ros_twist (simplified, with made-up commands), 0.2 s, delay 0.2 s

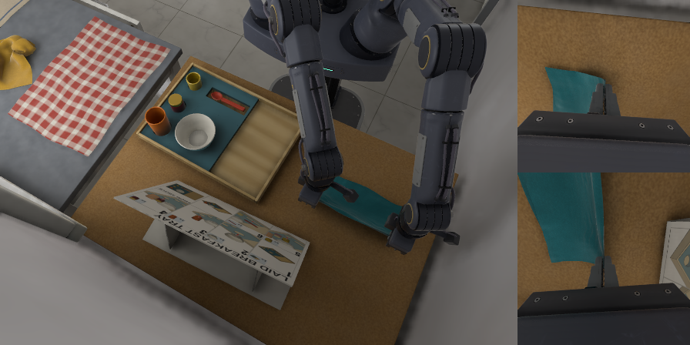R 543 153 825, 0 0 -100, 99 -12 0, 2. L 571 383 826, 0 0 -100, 99 -11 0, 2. Base. Camera 879 165 1792, -33 -17 -93, -38 92 -3

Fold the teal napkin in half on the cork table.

right_twist: {linear: {x: 0.017, y: -0.003, z: -0.046}, angular: {x: 0.00, y: 0.02, z: 0.00}}
right_gripper: {position: 0.036}
left_twist: {linear: {x: 0.015, y: -0.002, z: -0.043}, angular: {x: 0.00, y: -0.02, z: 0.00}}
left_gripper: {position: 0.036}
cmd_vel: {linear: {x: 0.000, y: 0.000}, angular: {z: 0.00}}
